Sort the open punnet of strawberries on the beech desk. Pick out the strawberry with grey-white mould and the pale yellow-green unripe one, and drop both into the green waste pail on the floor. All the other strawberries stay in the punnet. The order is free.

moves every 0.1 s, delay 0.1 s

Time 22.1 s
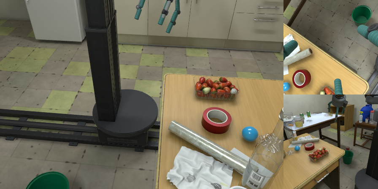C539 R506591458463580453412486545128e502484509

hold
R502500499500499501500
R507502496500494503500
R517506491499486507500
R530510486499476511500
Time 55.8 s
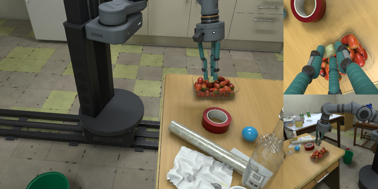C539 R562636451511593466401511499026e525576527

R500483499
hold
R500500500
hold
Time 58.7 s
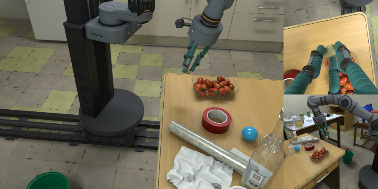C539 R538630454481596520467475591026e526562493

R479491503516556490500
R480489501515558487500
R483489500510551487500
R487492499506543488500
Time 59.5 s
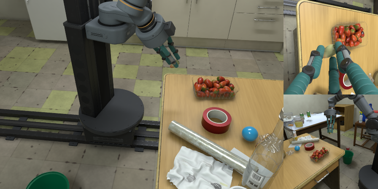C539 R525623454553581523564444552026e491547493

R484495496498530492500
R484496497498527493500
R485497498497525494500
R485498498497524494500
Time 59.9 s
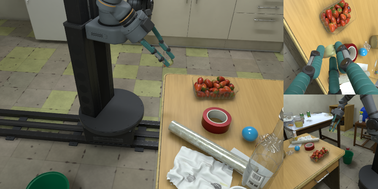C539 R518621453567574493573436524026e484540506

R485499499497522495500
R486499499497519496500e500491521
R487500499497518497500e501490518
R487500498497517497500
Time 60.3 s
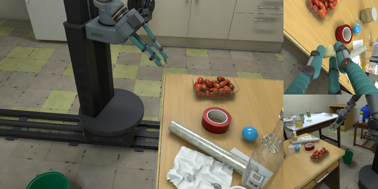C539 R512621452566567468572431504026e483536518

R488500500497514497500
R491500501498512498500
R491501500498511499500
R493501500498509499500
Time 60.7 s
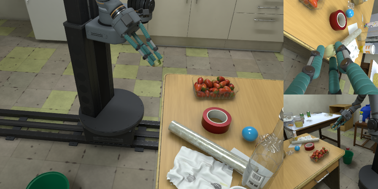C539 R507621452560563451569428492026e484533524

R494501500498508499500
R495501501499506500500
R497501501500504500500
hold
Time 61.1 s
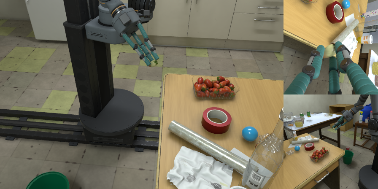C539 R504621453555561443567427486026e485533528

hold
hold
R500500500499500500500 B495499494
B486496481
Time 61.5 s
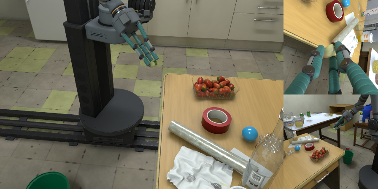C539 R504621452555561443567427485026e485533529

B474491465
B464487450
B456484440
B452480433
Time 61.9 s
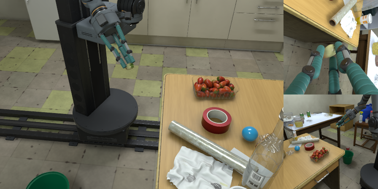C539 R477622448547561436565427478026e471533526

B452476431
B455475433
B461476440
R501499501 B469479452
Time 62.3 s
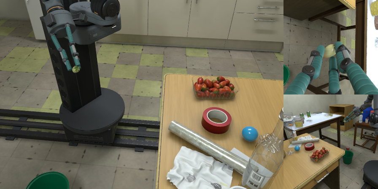C539 R430622444534561428559427466026e439533522

B479485466
B490492482
hold
hold
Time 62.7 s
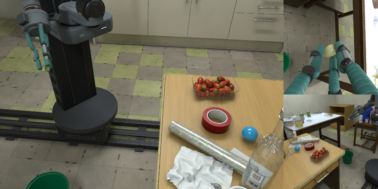C539 R409621444528561426556427461026e422533521

hold
hold
hold
hold
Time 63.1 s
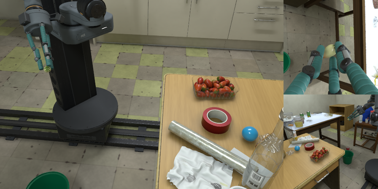C539 R410621444527561426556427461026e423533521

hold
R499500499
R498502497
R497504494501500499500
R495506491
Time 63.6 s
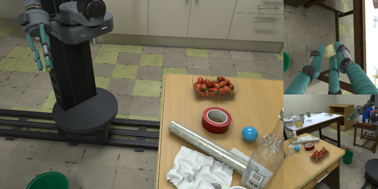C539 R409622443528561426556427461026e421533520

R492508489501501499500
R491510487501501498500
R490513484501502498500
R489517481501502497500
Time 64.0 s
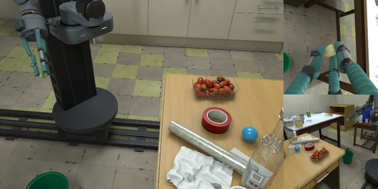C539 R406625439529562427554426459026e417535516

R488521479502502497500
R487524478502502497500
R488528478502502497500
R489532477502503497500
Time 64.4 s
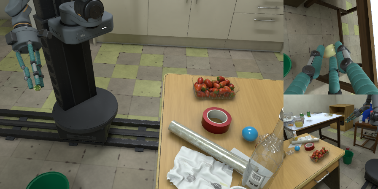C539 R401635429530563428549425455026e404543503

R490537477502503496500
R492542478502503496500
R493546479502504496500e481538472
R495549481503504496500e485541474
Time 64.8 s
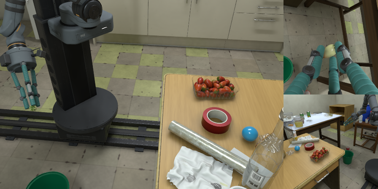C539 R397650420532563429543424452026e396553493

R498552483503504496500e486544474
R500555486503505496500
R503558489503505495500
R506559493502504495500
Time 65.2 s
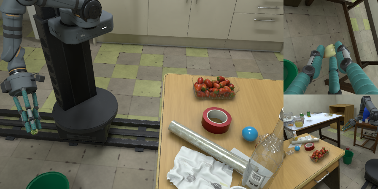C539 R395672412532564430535423446026e389571481

R507560496502504496500
R510560498503504496500
R512559499503503495500
R514558501503502495500
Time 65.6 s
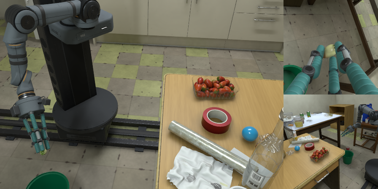C539 R399698410534564431526423442026e385594473

R513556502503503495500
R511553503502505495500
R503551504502508495500
R492548503502513495500e501547505
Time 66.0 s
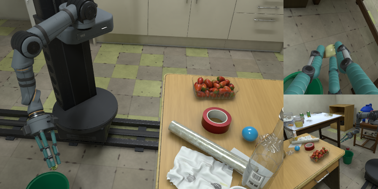C539 R404722410537563432517423438026e386618470

R481544502502519496500
R473541503501523496500
R470537506501524497500e507536514
R469533509500524497500e507533515
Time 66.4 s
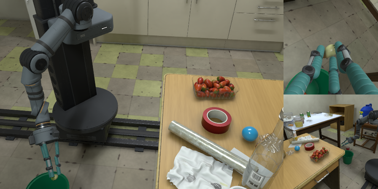C539 R398742411524562426495424435026e387637474

R471529511500523497500e509529515
R474526513500521497500
R478522514500519498500
R481518513500517498500
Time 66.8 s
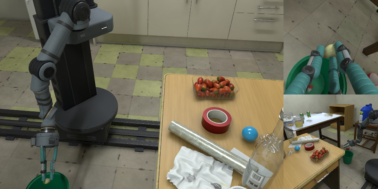C539 R386755416503562421470425440026e390651481

R484515513500514498500
R487513512499512499500e508514510
R490510510499510500500
R493507507500507500500
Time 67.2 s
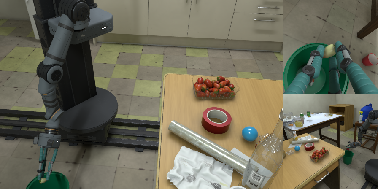C539 R379762421488561422456426449026e394658486

R495504505500505499500
R497502503
hold
hold
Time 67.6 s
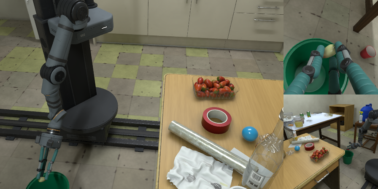C539 R377764424482561423452426453026e396660488

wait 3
R501500500
hold
hold
R500500500500500500540
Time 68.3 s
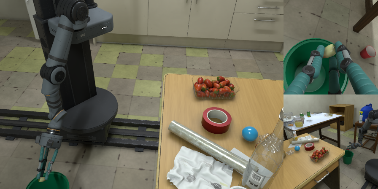C539 R377764424482561423452426453026e396660488

R500499500500500500540
R500499500500500500540
R500499500500500500540
R500498500500500500540
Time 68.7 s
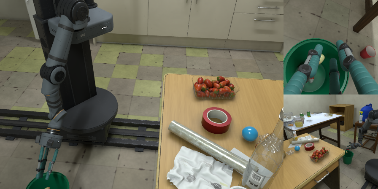C539 R377763424482561423452426453039e396660488

R500497500500500500540
R501492502500500499540
R501486505499500499535
R501478507499500498500
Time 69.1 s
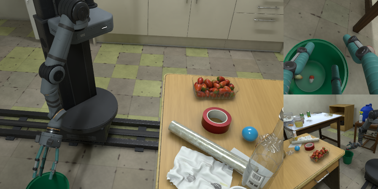C539 R377762424483561423452426453074e395658486

R503470510498501496500
R504460513497501495500
R504453516497501495500
R504450517497501494500
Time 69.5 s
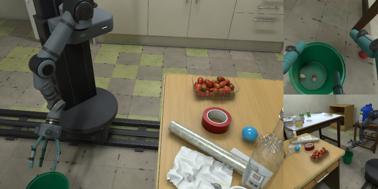C539 R378749429484560422448428455100e387646483

R504450517496500494500
R504454515496500495500
R504460513497500496500
R503469510497500496500
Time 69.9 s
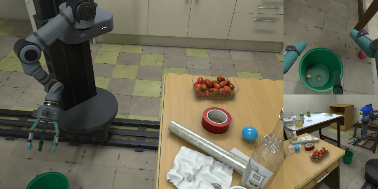C539 R380728437488558420441430458100e375629485

R502478507497500497500
R500488504
hold
hold
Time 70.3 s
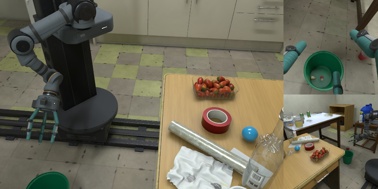C539 R381718440489557418439432460100e370622488

R500500500
hold
hold
hold
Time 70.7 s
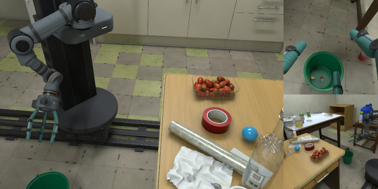C539 R381718440490556418439431461100e370622489

hold
hold
hold
hold
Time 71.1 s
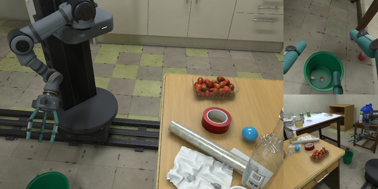C539 R381718440490556418439431461100e370622489

done
